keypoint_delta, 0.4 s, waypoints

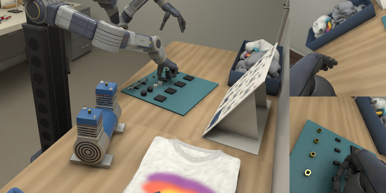R 129 614 1268, 0 100 0, 80 0 60, 0, tips 18 34 106, 19 55 108, 7 43 69, -10 41 61, -21 40 56. L 171 451 1584, 0 100 0, -99 0 15, 96, tips 15 12 123, 21 -106 124, 4 -106 125, -13 -107 122, -28 -104 102. Base. Camera 1425, 2 49 87, 100 -5 0

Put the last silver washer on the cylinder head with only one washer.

R501476500496499497503499502t500502499i501498499m500500500r500500500l500500500 L500500500 B500500500
